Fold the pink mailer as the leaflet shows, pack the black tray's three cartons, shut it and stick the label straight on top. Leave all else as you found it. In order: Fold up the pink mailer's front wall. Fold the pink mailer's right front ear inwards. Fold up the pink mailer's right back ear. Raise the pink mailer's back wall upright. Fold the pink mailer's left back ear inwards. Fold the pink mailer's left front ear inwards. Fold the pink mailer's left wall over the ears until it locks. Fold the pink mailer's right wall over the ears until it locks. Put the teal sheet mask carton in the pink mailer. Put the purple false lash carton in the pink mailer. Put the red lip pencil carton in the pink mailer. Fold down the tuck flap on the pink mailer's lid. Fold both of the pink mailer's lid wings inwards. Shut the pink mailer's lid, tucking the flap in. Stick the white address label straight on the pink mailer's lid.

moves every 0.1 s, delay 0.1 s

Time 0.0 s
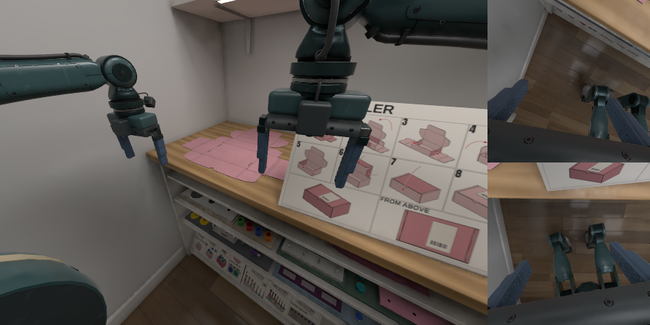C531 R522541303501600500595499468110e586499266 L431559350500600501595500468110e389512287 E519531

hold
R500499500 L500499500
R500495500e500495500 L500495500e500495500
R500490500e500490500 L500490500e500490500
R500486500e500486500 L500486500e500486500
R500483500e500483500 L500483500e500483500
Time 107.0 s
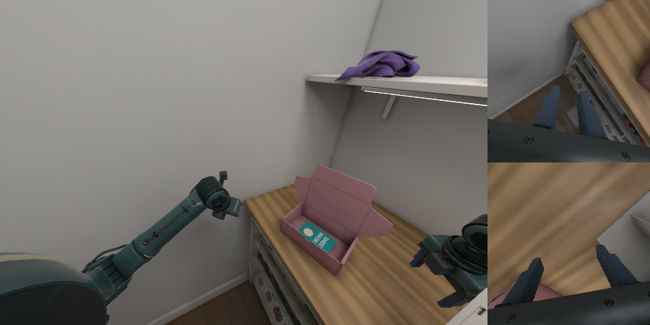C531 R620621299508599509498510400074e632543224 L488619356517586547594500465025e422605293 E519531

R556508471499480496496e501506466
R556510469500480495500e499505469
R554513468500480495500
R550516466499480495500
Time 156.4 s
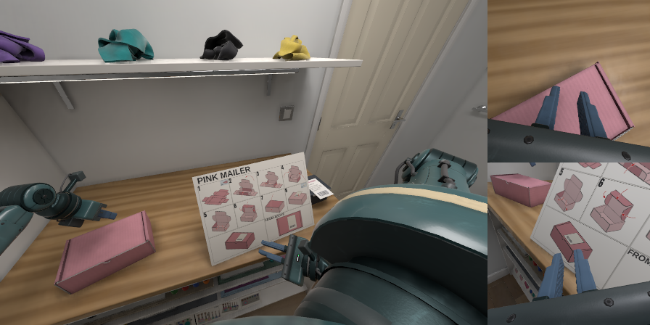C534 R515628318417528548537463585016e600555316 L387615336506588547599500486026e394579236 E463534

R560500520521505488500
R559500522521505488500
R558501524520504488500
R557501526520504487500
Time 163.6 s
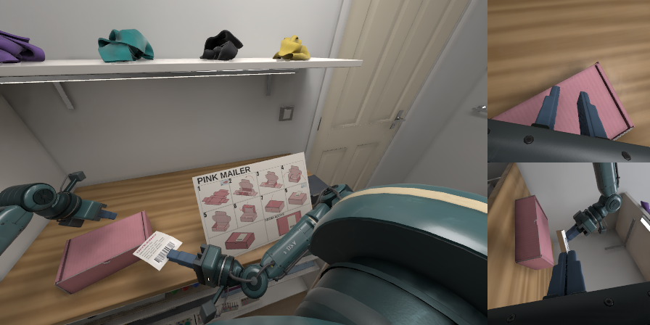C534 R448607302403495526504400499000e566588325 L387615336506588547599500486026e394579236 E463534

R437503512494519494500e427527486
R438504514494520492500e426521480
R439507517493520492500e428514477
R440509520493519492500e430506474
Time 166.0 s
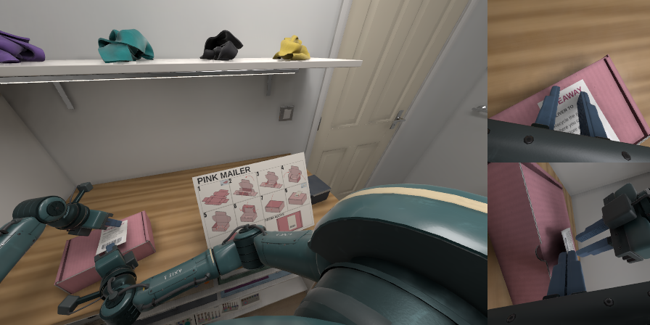C534 R397623314431521569489402519000e506602303 L387626336506588547599500486026e396583236 E463534

R500500500500500500514 L500508500
L500505500
hold
hold
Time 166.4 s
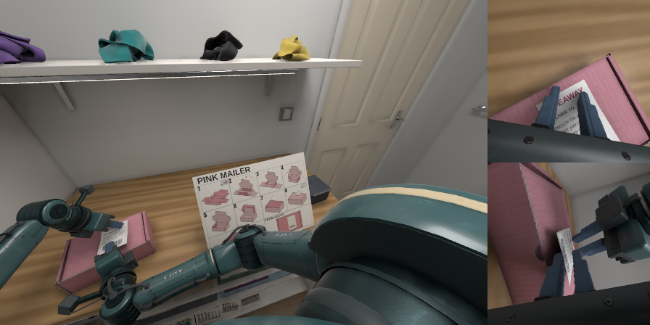C534 R397623315431521569489402519014e506602303 L387627336506588548599501486026e396583236 E463534

hold
hold
R501501499 L500504499
R504501494 L500499499
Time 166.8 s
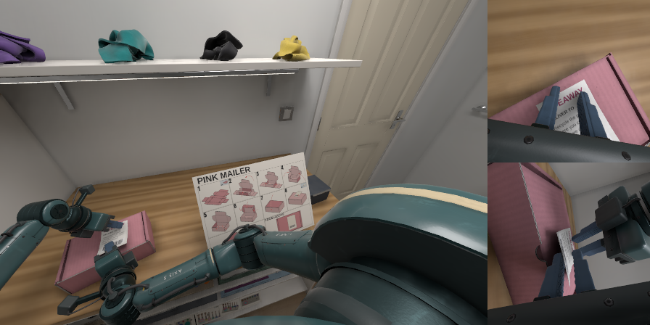C534 R397623314431521569489402519014e506602303 L387627336506588548599501486026e396583236 E463534

R508500487500500500503 L501495497
R512499481 L510493484
R515498477500501500509 L518495471
R517496473e506507495 L514502477
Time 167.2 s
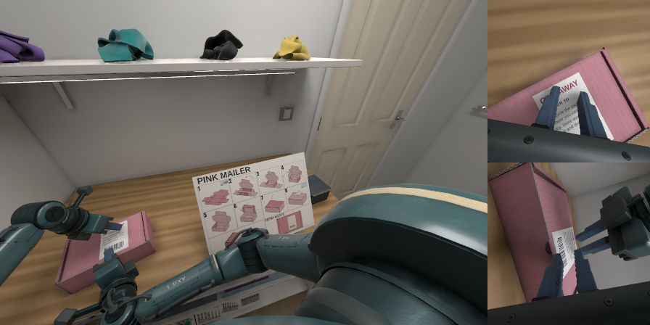C534 R403623306431522569489403519023e509605301 L391625329506588547599501486026e394586229 E463534

R518495470500500500506e506506495 L505506492
R519496470e506508492 L501509500
R518496471e506508491 L500508501
R511497481
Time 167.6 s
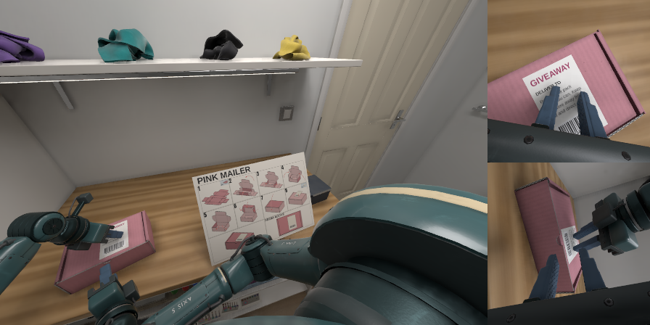C534 R410621295431522569489403519029e511607299 L393628328506588547599501486026e394587227 E463534

R503499494
L500499500
L502493497
L510492484
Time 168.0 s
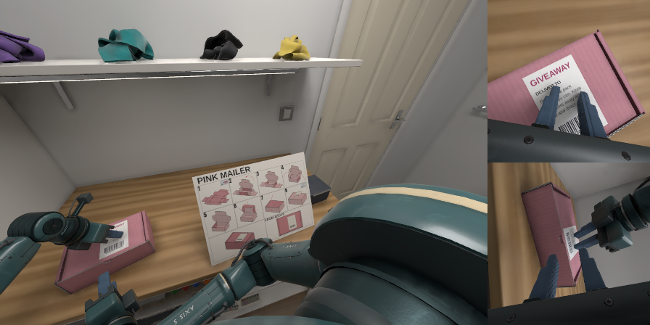C534 R412620292431522569489403519029e512608297 L393627327506588547599500486026e394587226 E463534

L517495473e491504475
L512502479
L504507493
L501510500
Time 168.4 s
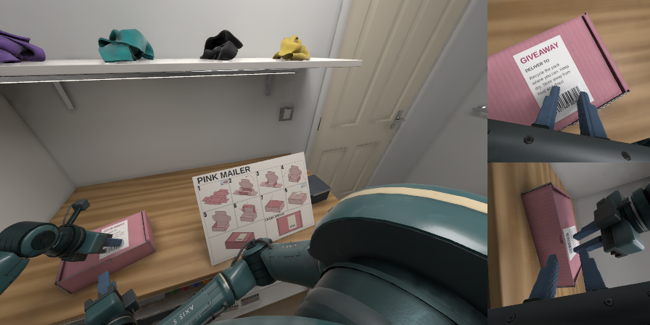C534 R412620292431521569489403519029e512608297 L397627319506588547599501487026e391589219 E463534

L501509500
L500505499
L500505499
hold
hold
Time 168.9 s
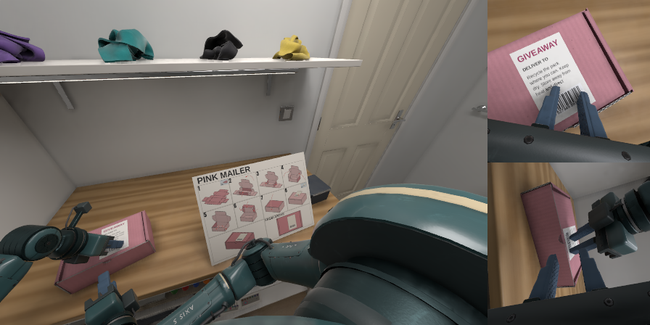C534 R412620292431521569489402519029e511608297 L397628320506588548599501486026e392590219 E463534

R500501500500500500515 L500493499
R500501500500500500530 L499482497499500500507
R500500500 L491477485
L483481471499500499517
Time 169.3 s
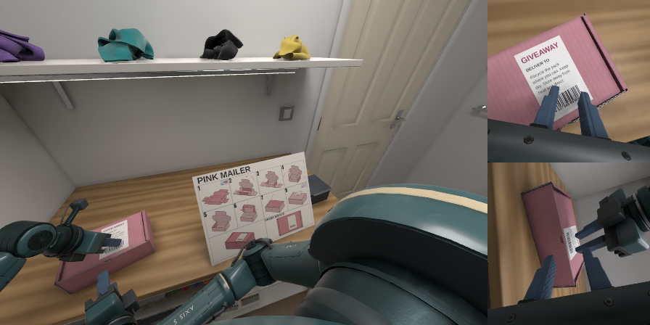C534 R412620292431521569489403519043e512608297 L397623318506588547599501486033e391588218 E463534

L479484464
L479484463500500500516
L480485464
L480485464500500500506
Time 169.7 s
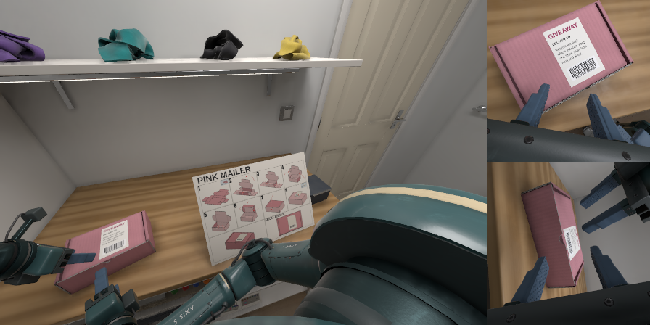C534 R412620292431521569489402519059e512608297 L387615301506588547599501487058e384583201 E463534

L479485464
L480486466
L488491479
L497497493
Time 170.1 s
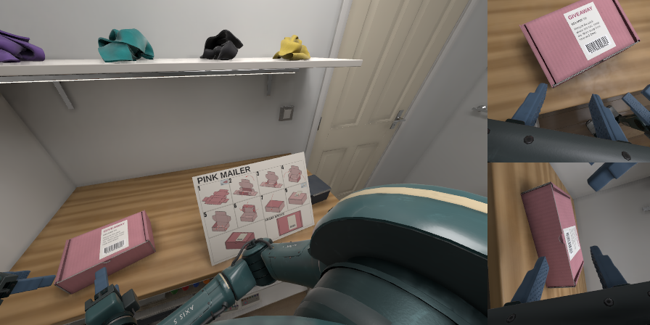C534 R412620292431521569489402519059e512608297 L380609288506588547599501487060e382579190 E463534

hold
hold
hold
hold
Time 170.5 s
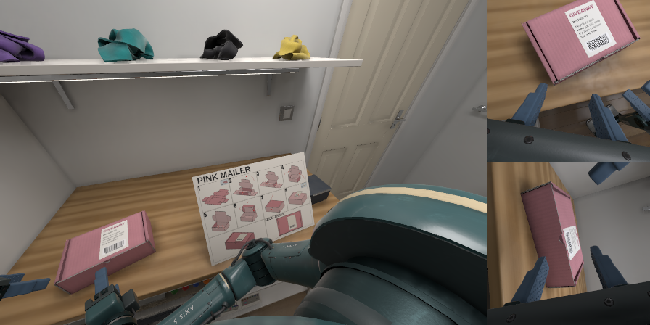C534 R412620292431521569489402519059e512608297 L380609287506588547599500487060e381578188 E463534

hold
hold
hold
hold
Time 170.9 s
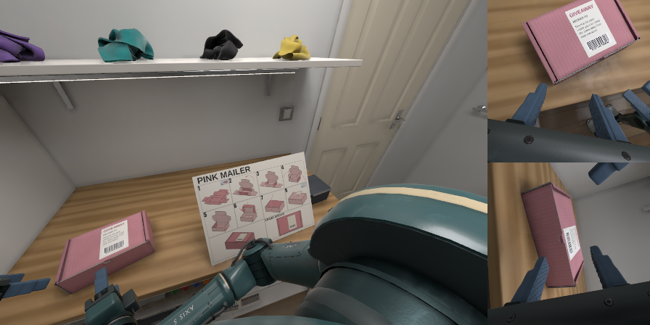C534 R412620292431521569489402519059e512608297 L380609287506588547599500487060e381578188 E463534

hold
hold
hold
hold
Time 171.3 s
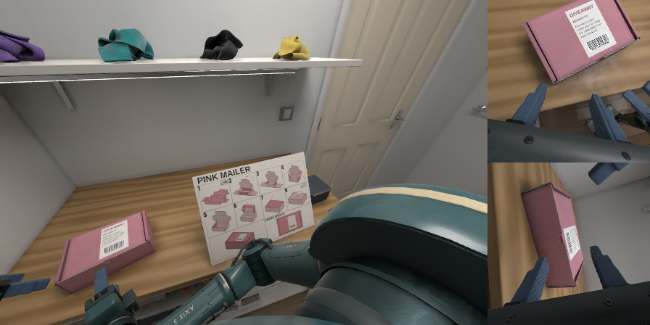C534 R412620292431521569489402519059e512608297 L380609287506588547599500487060e381578188 E463534

done
